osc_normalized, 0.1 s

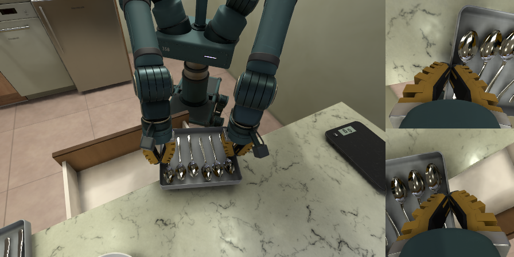R 748 71 904, 32 12 -94, 35 -94 0, 0. L 667 258 903, 7 2 -100, 34 -94 0, 0. Camera 979 197 1336, -63 -12 -77, -25 97 5

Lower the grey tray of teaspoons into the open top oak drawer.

[-0.020, -0.095, 0.001, 0.000, -0.002, 0.056, 1.00, -0.060, -0.114, 0.002, 0.000, 0.006, 0.052, 1.00]
